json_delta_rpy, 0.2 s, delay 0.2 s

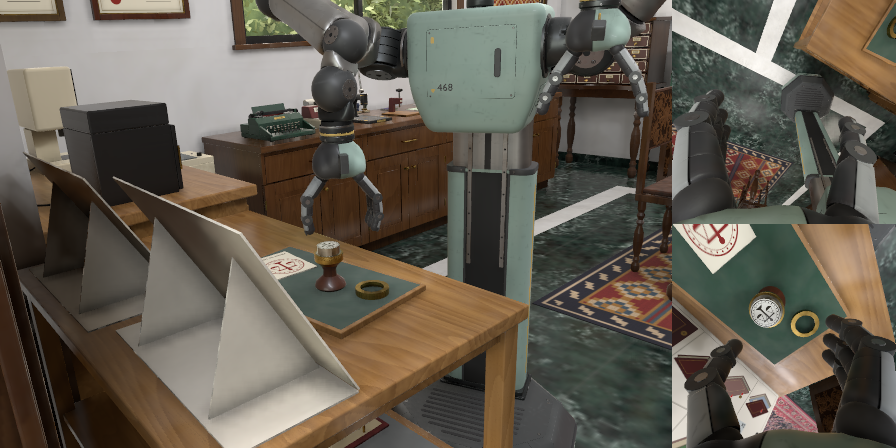R 564 -115 145, -1 0 -100, -61 79 0, 96, tips 0 -60 146, 23 55 147, 0 54 147, -23 55 147. L 403 270 331, 0 0 -100, 0 -100 0, 126, tips 0 76 145, 23 -74 147, 0 -74 147, -23 -74 147. Base. Camera 1417 333 447, -84 -45 -30, -46 89 -6

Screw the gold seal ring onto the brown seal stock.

{"right": {"position": {"x": -2.4, "y": 19.3, "z": -46.8}, "rotation": {"roll": 0.3, "pitch": 0.1, "yaw": 21.4}, "grip": 0.62, "thumb": {"thumb_x": 0.0, "thumb_y": 5.3, "thumb_z": 0.6}, "index": {"index_x": 0.0, "index_y": 0.8, "index_z": 0.0}, "middle": {"middle_x": 0.0, "middle_y": 0.5, "middle_z": 0.0}, "ring": {"ring_x": 0.0, "ring_y": 0.3, "ring_z": 0.0}}, "left": {"position": {"x": -0.3, "y": 0.3, "z": 0.0}}}
